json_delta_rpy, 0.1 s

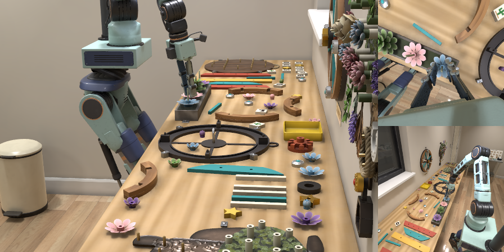R 344 -332 896, 15 12 -98, 63 -78 0, 25. Base. Camera 678 -2303 1368, -16 94 -29, 99 16 -3

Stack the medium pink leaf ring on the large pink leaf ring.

{"arm": {"position": {"x": 0.2, "y": 0.1, "z": 19.2}}}
